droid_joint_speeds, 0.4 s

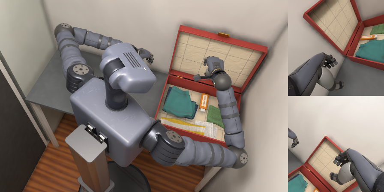R joints 54 44 -38 118 57 -63 19, 565 -107 478, 34 26 -90, 71 56 43, 31, tips 15 24 124, 21 70 125, 4 70 126, -13 71 122, -27 72 109. L joints 74 63 -95 119 37 -50 61, 520 225 272, 8 -3 -100, -97 24 -9, 58, tips 15 -10 125, 21 -83 125, 4 -83 125, -13 -84 122, -28 -85 109. Torso joints 878. Base. Camera -314 -353 1484, 46 31 -83, 64 -77 7

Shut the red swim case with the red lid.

[0.00, 0.00, 0.00, 0.01, 0.00, -0.01, 0.01, 0.68, 0.000, 0.000, 0.000, 0.000, 0.000, 0.000, 0.000, 0.000, 0.000, 0.000, 0.000, 0.000, 0.000, 0.000, 0.000, 0.00, 0.00, 0.00, 0.00, 0.00, 0.00, 0.00, 0.39, 0.000, 0.000, 0.000, 0.000, 0.000, 0.000, 0.000, 0.000, 0.000, 0.000, 0.000, 0.000, 0.000, 0.000, 0.000, 0.000, -0.001, 0.000, 0.081]
